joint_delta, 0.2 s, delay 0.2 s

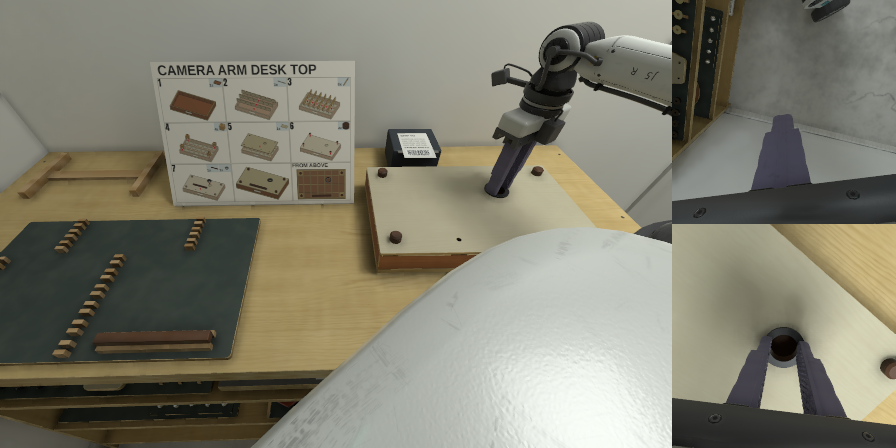R joints 80 107 -81 92 -87 89 -4, 264 -640 77, 1 0 -100, -20 -98 0, 30. L joints 90 82 -70 123 101 -107 115, 335 370 159, 0 0 -100, -95 31 0, 0. Torso joints 356. Base. Head -42 46. Camera 128 -51 467, 52 -47 -72, -67 -74 0

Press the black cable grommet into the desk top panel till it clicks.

R497499498499502498500500 L502497501499502497502501 T499 B500500500
